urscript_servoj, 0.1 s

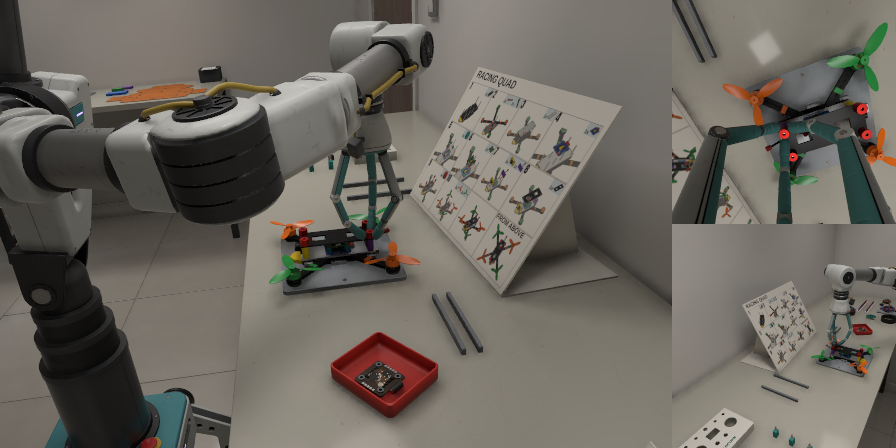R joints 104 38 -84 91 -87 98 103, 580 -110 57, 0 0 -100, -66 75 0, 16, tips 0 -13 199, 12 7 199, -14 9 200. Torso joints 212. Base. Camera 468 -860 428, 7 90 -42, 99 -11 -8
servoj([1.8096, 0.6567, -1.4663, 1.5956, -1.5244, 1.7107, 1.7944])
rq_move(232)
set_thumb([0.000, -0.013, 0.199])
set_index([0.012, 0.007, 0.199])
set_middle([-0.014, 0.009, 0.200])
set_torso([0.212])
set_base([0.000, 0.000, 0.0000])

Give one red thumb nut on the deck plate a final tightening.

rq_move(223)
set_thumb([0.000, -0.017, 0.199])
set_index([0.015, 0.008, 0.199])
set_middle([-0.015, 0.009, 0.200])
set_base([0.000, 0.000, 0.0001])
